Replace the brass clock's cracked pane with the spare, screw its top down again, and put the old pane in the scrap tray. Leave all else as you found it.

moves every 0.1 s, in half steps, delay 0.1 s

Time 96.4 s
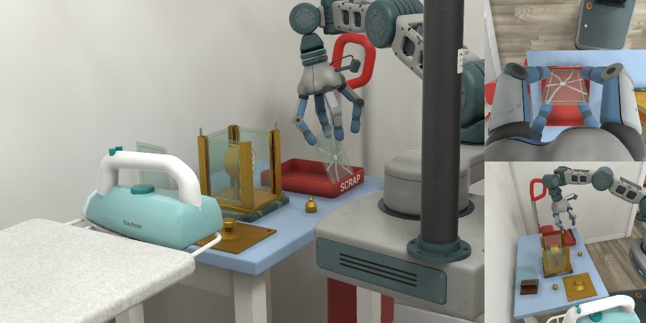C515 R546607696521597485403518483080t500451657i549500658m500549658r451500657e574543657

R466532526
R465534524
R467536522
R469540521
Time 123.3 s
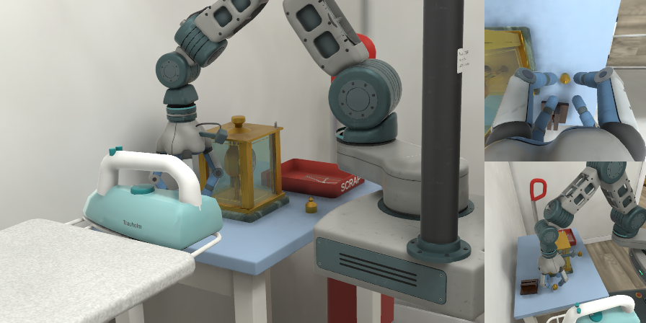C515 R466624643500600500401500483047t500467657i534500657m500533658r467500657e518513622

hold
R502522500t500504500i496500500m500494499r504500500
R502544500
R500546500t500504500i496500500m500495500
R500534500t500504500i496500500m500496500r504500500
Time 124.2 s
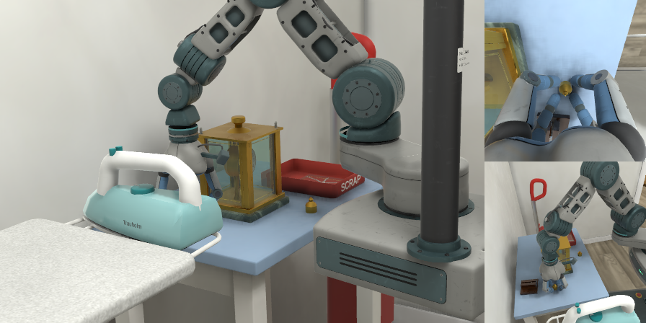C515 R467634643500600500401500483030t500475657i526500657m500524657r474500657e514518624

Rt500504500i496500500m500495500r504500500
Rt500504500i496500500r504500500
Rt500504500i496500500m500495500r504500500
Rt500499500i496500500m500501500r504500500
Ri495500500r499500500
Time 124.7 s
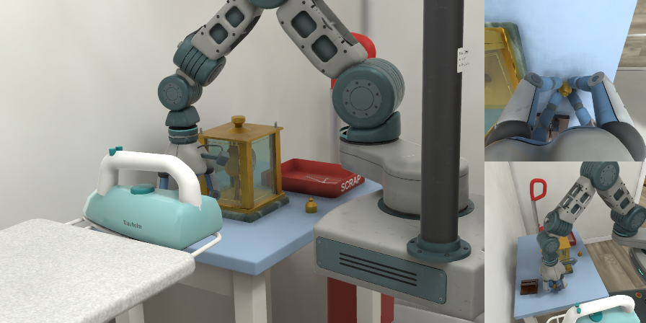C515 R467634643500600500401500483021t500479658i521500657m500520658r479500657e514518624

Rt500504498i497500498m500494497r503500498
Rt500509497i490500495m500486494r511500495
Rt500510496i488500493m500485493r514500494
hold
hold
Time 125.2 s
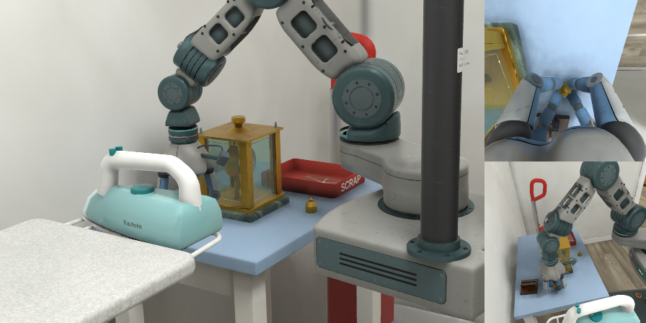C515 R467634643500600500401500483020t500480657i519500657m500519657r480500657e514518624

R500484500t500509496i488500494m500485493r513500494
R500466500
R500442500500498500500t500510496r514500493
R500424500500494500500m500484493
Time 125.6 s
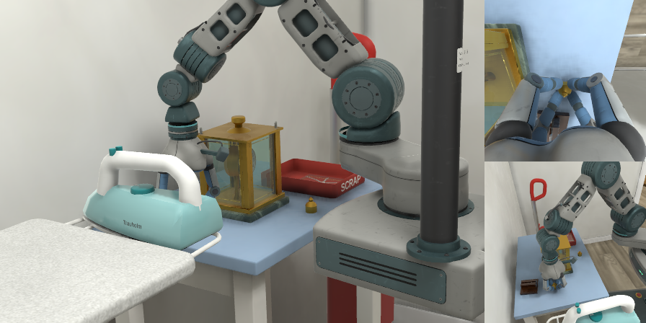C515 R467631643500600500401500483019t500480657i519500656m500519657r480500657e515516624

R500408500500478500500t500511495i486500493m500482491r516500492
R500400500500458498500t500512494i484500492m500481490r517500491
R500404500500432498500
R500414500498412500500
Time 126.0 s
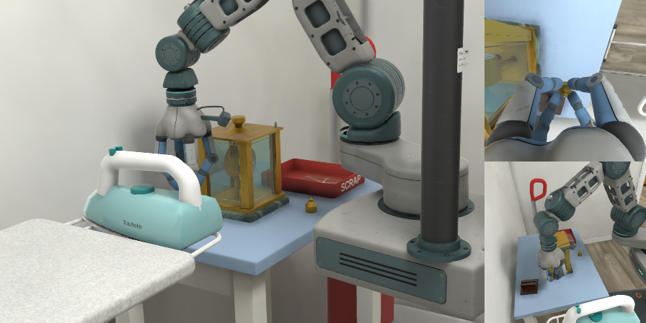C515 R467613643500600500405500468019t500481657i519500656m500519657r480500657e524510620

R500418500498402500500i485500492
R500422502500402498500
R501432508500412498500
R505444517500420500500
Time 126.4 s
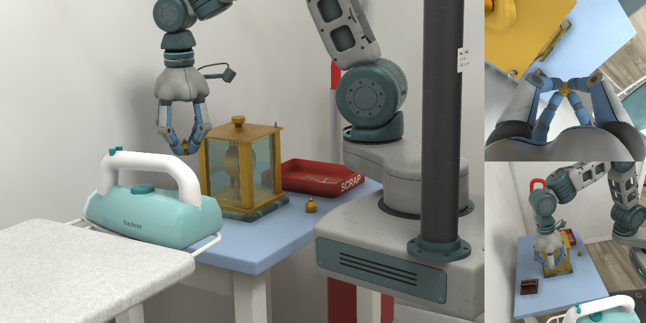C515 R467595643500600500446500416019t500481657i519500656m500519657r480500657e531507619

R512464537500422500500
R519482554500418500500
R521494568498410500500
R524498573498408500500
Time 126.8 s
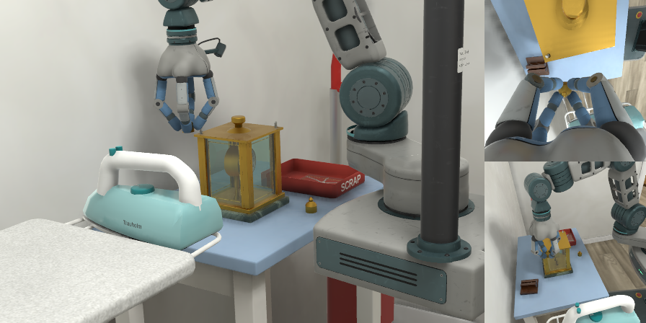C515 R469586650500600500503500400019t500481657i519500656m500519657r480500657e534507621

R520502564500418500500
R516504548500436500500
R508506527500464500500
R504506510
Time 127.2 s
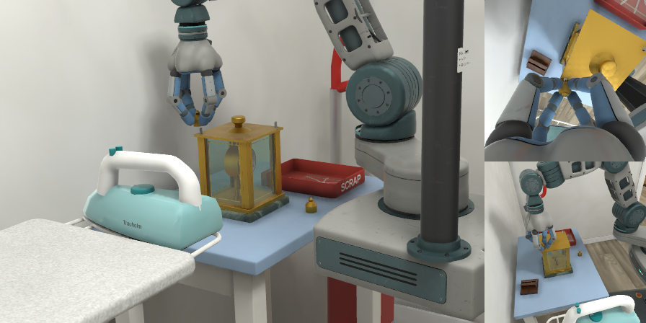C515 R474587663500600499558499418019t500481657i519500656m500519657r480500657e535510627

R500504500502498502500
R500502498
Ri486500493m501481490
hold
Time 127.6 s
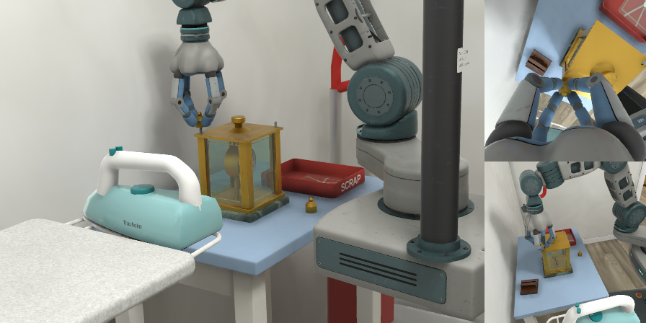C515 R474588664500600500562500422019t500481657i519500656m500519657r480500657e535510628

hold
R500502500
R500508500
R500510500
R500510500
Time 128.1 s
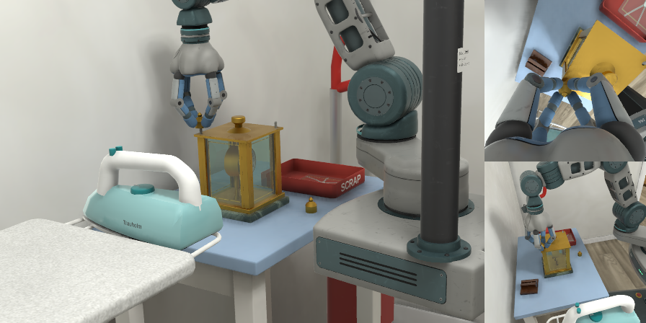C515 R474589664500600500562500422019t500481657i519500656m500519657r480500657e535510628

R500510500
R500512500
R500510500t500512494m501480490
hold
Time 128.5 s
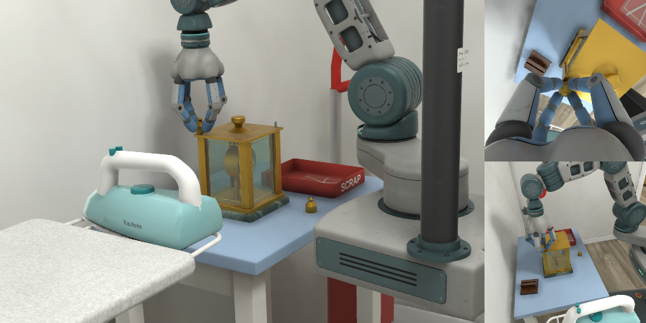C515 R474591664500600500562500422019t500481657i519500656m500519657r480500657e534510628

Rm501480490
Rm501480490
Ri486500494m501480489
R500504500500508498500m501480489
R500504500500530498500m501480489
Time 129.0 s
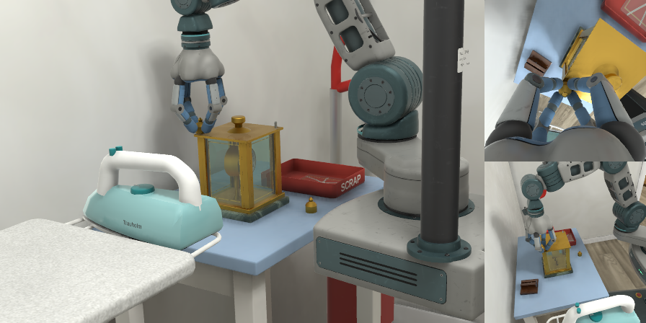C515 R474591664499600500562501422018t500481657i519500656m500519657r480500656e535510628

R500504500500558500500m501480489
R502504500500586500500m501480489r516500492
R500504498500606500500m502480489
R500504498500614498500m502480489
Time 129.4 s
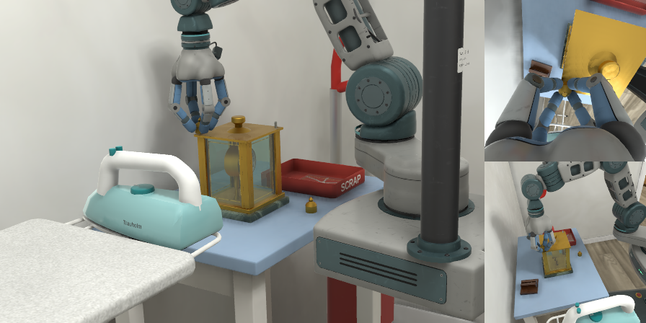C515 R474591664499600500528500404018t500481657i519500657m500519657r480500656e534510627

R500504498500616498500m502480489e496500499
R500504498500616498500m502480489
R500504500500616500500m502480489
R500504498500616500500m502480489
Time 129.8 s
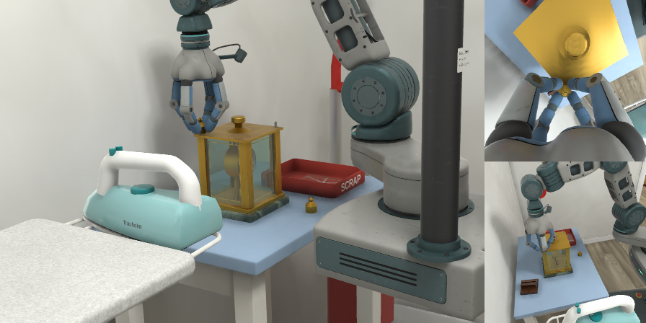C515 R474591664500600500448500415018t500481657i519500657m500518657r480500656e533509627

R500504498500616500500m502480489
R500504500500616498500m502480489
R500504500500616498500m502480489
R500504500500616500500m502480489
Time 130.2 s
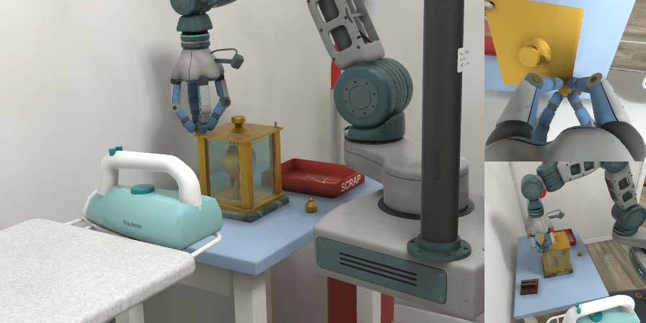C515 R474591664500600500402500482018t500481657i519500657m500518657r480500656e532508625

R500504500500616500500m502480489
R500504500500616500500i487500493m502480489
R500504500500616498500t500513494m502480489
R500504500500616500500m502480489
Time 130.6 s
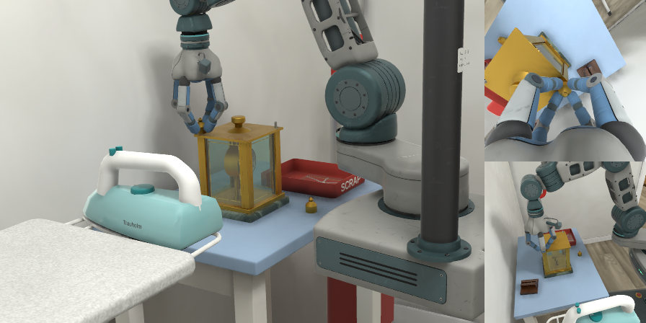C515 R474591664500600500421500561018t500481657i519500657m500518657r480500656e530507623

R500504500500616500500m502480489
R500504500500616500500m502480489
R500504500500616498500m502480489e493500495
R500504500500616498500m502480489
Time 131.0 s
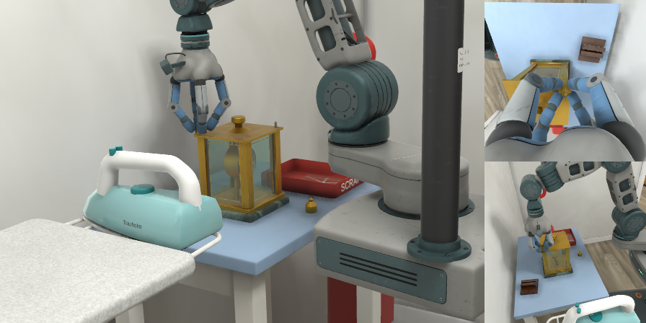C515 R474591664500600500492500600018t500481657i519500657m500518657r480500656e528507621

R500504500500614500500m502480489
R500504500502616500500i487500494m502480489
R500504500502616500500m502480489
R500504500500616500500m502480489
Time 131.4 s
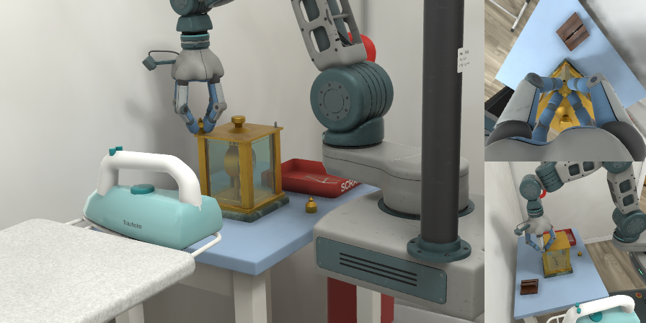C515 R474591664500600500569500573018t500481657i519500657m500518657r480500656e526507619

R500504500500606500500m503480489
R500504500500586498500m503480489
R500504500500558498500m503480489
R500504500500530500500m503480489
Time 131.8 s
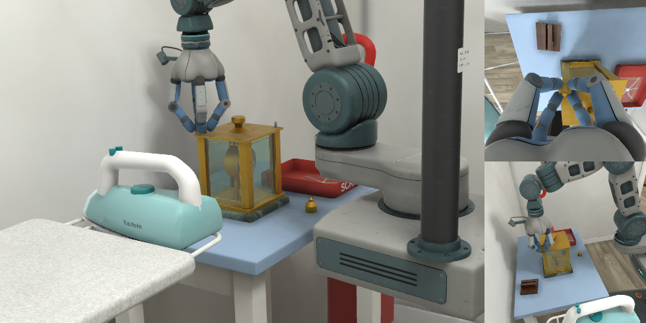C515 R474591664500600500600500507018t500481657i519500657m500518657r480500656e524506617

Rm503480489
Rm503480489
Rm503479489
R500500500m503479489
Rm503479488
Rm503479489
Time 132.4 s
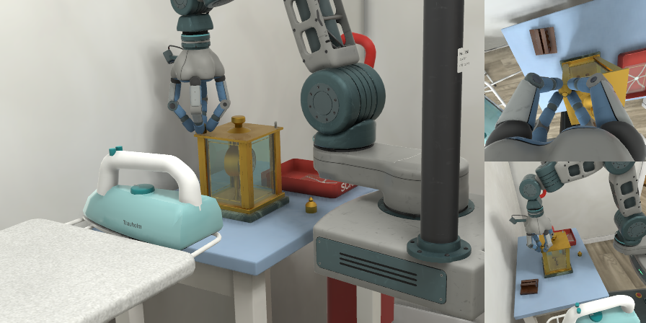C515 R474591664500600500600500494018t500481657i519500657m500519657r480500656e524506616

Rm503479489
Rt500509496i491500496m502485493r511500495
R500502500500496500500t500503499i497500499m501496498r503500499
R500504498500488500500t500499500i501500500m500501500r499500500
R500504498500474498500t500497500i503500500m500503500r497500500
R500504498500452498500t500496500i503500500m500503500r497500500
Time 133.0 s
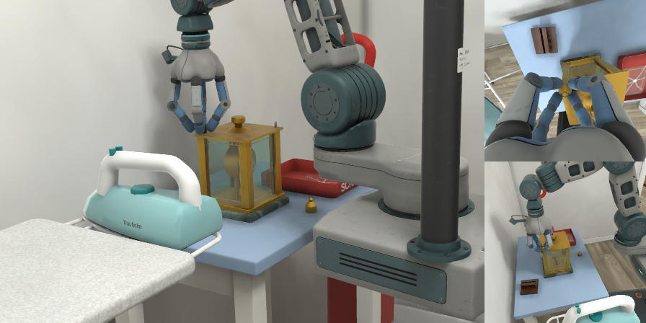C515 R474591664500600500600500500022t500479657i520500657m500520658r479500657e524506616

R500500500500420500500
R500498500500394502500t500499500r499500500
R500500500500382502500i501500500m500502500
R500500500498378500500t500499500i502500500r499500500
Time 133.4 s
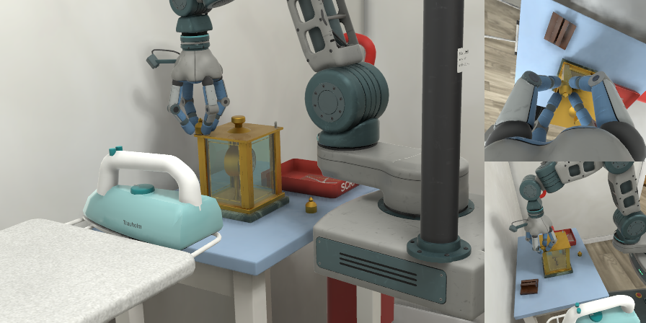C515 R474592664500600500581500558027t500476657i523500657m500523658r477500657e525506618

R500500500498378500500
R500500502498378500500
R500500500500378500500
R500500500500378500500
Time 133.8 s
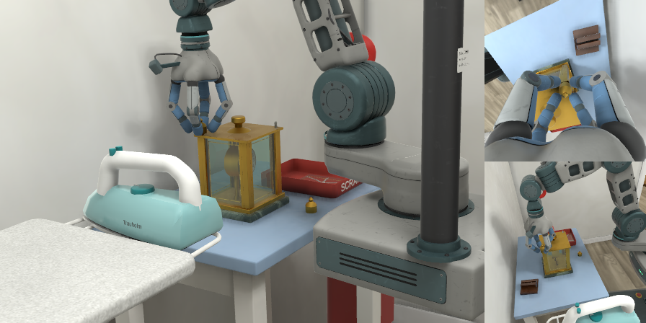C515 R474592664500600500505500600030t500475657i524500657m500524658r476500657e527507620

R500500500498380500500r499500500
R500498500498380500500
R500500500498378500500
R500500500500378500500
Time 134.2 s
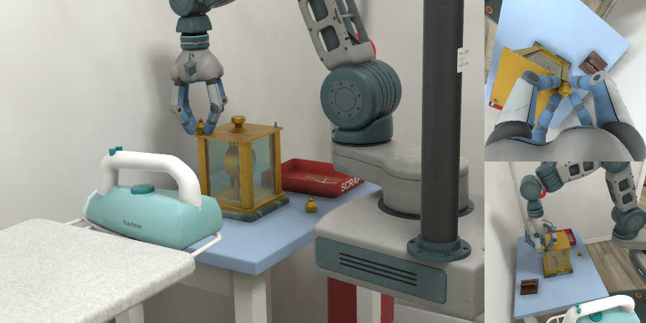C515 R474592664500600500426500567030t500475657i525500657m500524658r475500657e529507622

R500500500500378500500
R500500500498378500500
R500500500498380500500
R500500500498380500500
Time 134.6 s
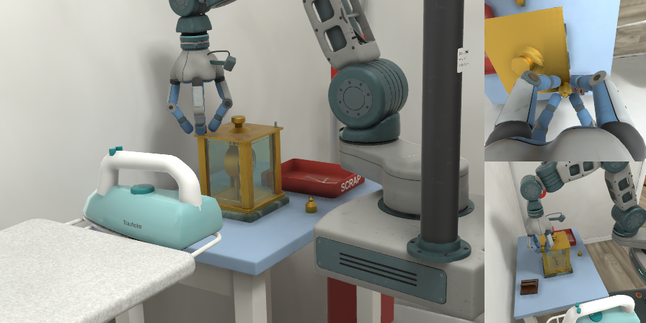C515 R474592664500600500401500485030t500475657i525500657m500524658r475500657e531508624

R500498500500378502500
R500498500500378502500
R500500500500378500500
R500500500500378500500
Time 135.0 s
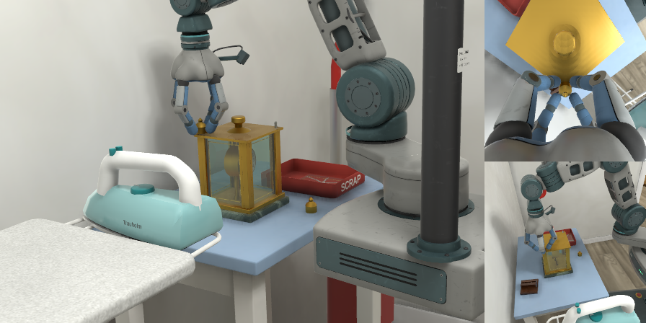C515 R474591664500600500450500414030t500475657i525500657m500524658r475500657e532509626

R500500500498380500500
R502498500498386500500
R500500500500408500500
R500502500500434500500
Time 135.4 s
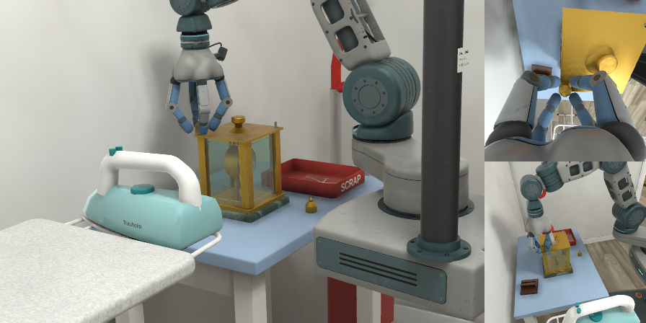C515 R474591664500600500531500405030t500475657i525500657m500524658r475500657e533510627

R500500500500466500500
hold
hold
hold
R500500500500504500500t500504500i496500500m500494499r504500500
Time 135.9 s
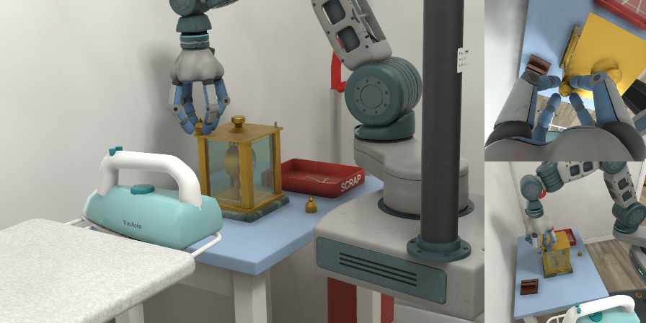C515 R474591664500600500551500414030t500475657i525500657m500524658r475500657e533510628

R500500500500508500500
R500500500500510500500t500504500i496500500m500495500r504500500
R500500500500510500500t500505500i495500500m500496500r504500500
R500500500500514500500t500499500m500501500r504500500e505504503
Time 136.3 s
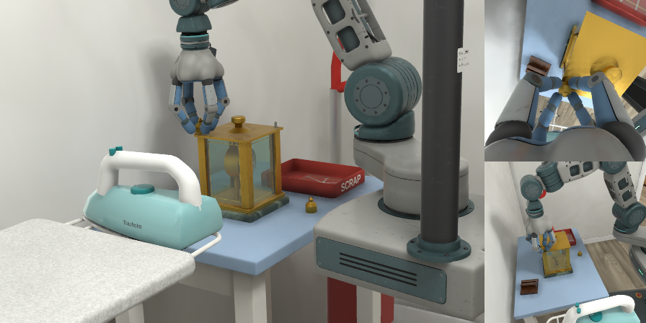C515 R474591664500600500547500412022t500479657i521500657m500520657r478500657e533510628

R500500500500520500500t500501500i499500500m500498499r501500500
R500500500500538500500t500505497i493500496m500491496r506500497
R500500500500558500500t500510495i487500493m500484493r513500493
R500500500502584500500i487500493m500485493
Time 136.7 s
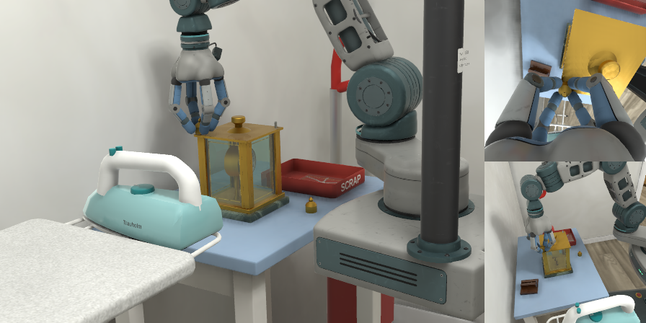C515 R474591664500600500531500405021t500480658i520500658m500520658r480500658e534510628

R500498500502606500500t500510496i486500493m500484492r514500493
R500498500500616500500t500511495i484500492m500483491r515500492
R500498500500618500500m500482491r516500492
R500498500502618500500
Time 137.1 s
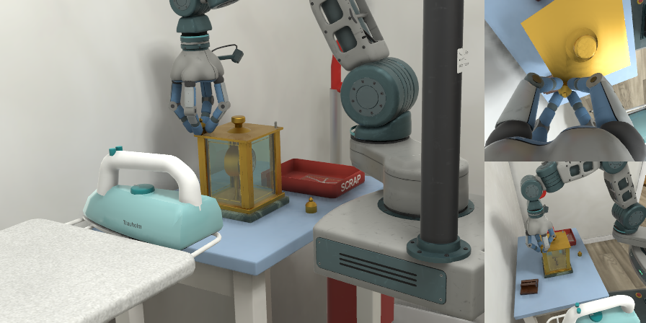C515 R474592664500600500462500408018t500481657i519500657m500518657r481500657e533509627

R500498500502618500500
R500498500500616500500
R500498500500616500500
R500498500500618498500
